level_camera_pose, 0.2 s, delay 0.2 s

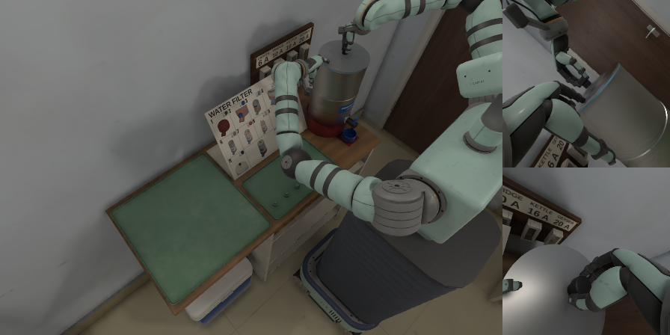R 339 680 965, 1 100 -1, 1 1 100, 28, tips 14 19 105, 18 60 105, 3 59 105. L 246 732 894, 41 82 41, -58 58 -57, 58, tips 12 11 103, 13 -84 105, 6 -36 62. Base. Camera 1870, 0 83 55, 100 0 0
R585670491501600499501501600028t500500500i500500500m500500500 L561683474541582541442558443058t500500500i500500500m500500500 B500500500

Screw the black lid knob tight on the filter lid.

R585670491500600499434501575038t499495500i500504500m500505500 L562684474540582540441557443043i501511502
